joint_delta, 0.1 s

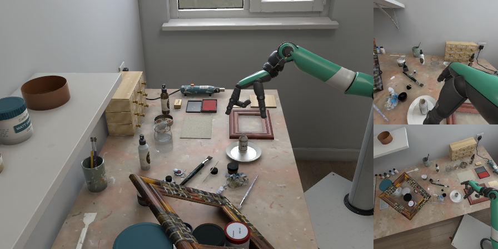R joints 61 -13 124 28 -75 6, 409 -293 155, 40 28 -87, 57 -82 0, 78, tips 21 -8 153, 23 125 154, 8 55 107. Camera 1315 502 834, -53 -67 -52, -77 63 -4

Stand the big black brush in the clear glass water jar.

R500500500500500500507t500495499i499503499m501498490
